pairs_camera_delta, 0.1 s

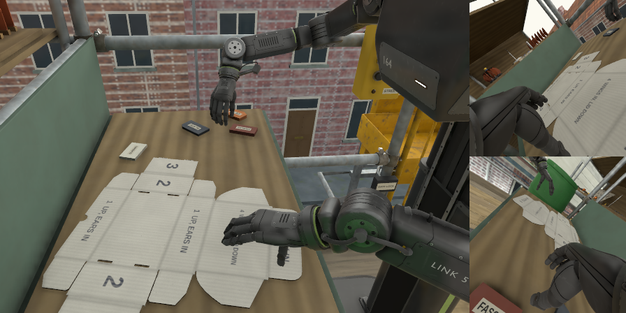R -20 -119 1020, 2 86 51, -33 49 -81, 54, tips 13 6 105, 18 72 105, 3 72 106, -11 73 102, -23 72 92. L 37 156 576, -33 71 62, 87 49 -9, 81, tips 13 10 103, 18 -89 104, 3 -90 105, -11 -90 102, -24 -88 86. Base. Camera 559, 1 -83 -56

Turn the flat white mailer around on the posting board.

R: position x=-5 y=+19 z=-27 rotation rx=-1.6 ry=+2.1 rz=+3.1 grip=+10 thumb thumb_x=+0 thumb_y=-5 thumb_z=+0 index index_x=+0 index_y=+5 index_z=+0 middle middle_x=+0 middle_y=+5 middle_z=+0 ring ring_x=+0 ring_y=+5 ring_z=+0 little little_x=+0 little_y=+7 little_z=-1 | L: position x=+0 y=+17 z=+12 rotation rx=+0.0 ry=+0.4 rz=+0.2 grip=-10 thumb thumb_x=+0 thumb_y=-10 thumb_z=+1 index index_x=+0 index_y=+10 index_z=+1 middle middle_x=+0 middle_y=+11 middle_z=+0 ring ring_x=+0 ring_y=+11 ring_z=+0 little little_x=+0 little_y=+8 little_z=+4 | base forward=+0 left=+0 turn_left=+0.0
